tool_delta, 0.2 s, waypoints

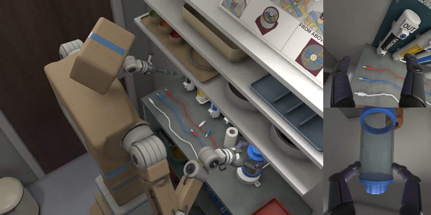R 326 1247 684, 84 46 29, -32 0 95, 72, tips 0 -47 146, 0 42 146. L -40 1368 1274, 69 61 38, 67 -36 -64, 126, tips 0 75 146, 0 -74 147. Base. Camera 1556, -3 80 60, 100 4 0

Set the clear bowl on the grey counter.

R537461490511499505485t500526496i500466492 L500500500 B500500500
